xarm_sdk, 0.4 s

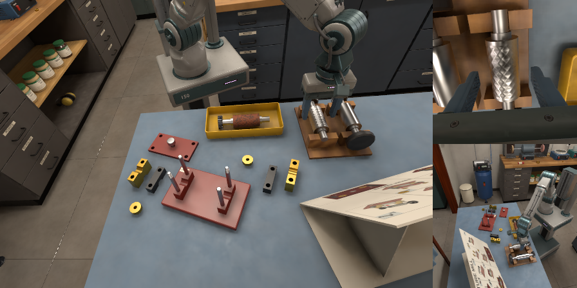R 577 245 67, 1 -1 -100, -33 -95 0, 64. Camera 947 -120 548, -62 11 -77, 32 94 -12
arm.set_servo_cartesian([576.9, 245.0, 67.3, 179.8, -0.6, -19.0])
arm.set_gripper_position(494)

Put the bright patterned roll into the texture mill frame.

arm.set_servo_cartesian([576.2, 245.0, 46.3, 179.8, -0.6, -19.0])
